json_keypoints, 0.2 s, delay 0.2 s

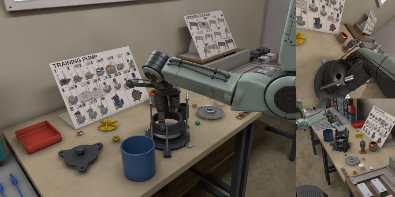R 485 42 89, -5 -3 -100, 65 -76 -1, 109, tips 19 -7 149, 31 120 150, 8 120 150, -13 51 67. Base. Camera -148 509 516, 78 -48 -40, -55 -83 -6
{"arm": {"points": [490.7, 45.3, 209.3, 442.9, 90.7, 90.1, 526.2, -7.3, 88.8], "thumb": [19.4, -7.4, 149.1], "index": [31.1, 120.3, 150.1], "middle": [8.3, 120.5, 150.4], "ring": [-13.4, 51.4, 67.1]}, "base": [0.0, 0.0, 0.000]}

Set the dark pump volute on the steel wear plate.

{"arm": {"points": [489.3, 44.9, 204.1, 446.5, 84.0, 84.6, 520.2, -2.7, 84.0], "thumb": [20.1, 36.3, 151.1], "index": [30.0, 97.1, 153.1], "middle": [8.0, 100.3, 150.0], "ring": [-13.3, 50.6, 67.7]}}
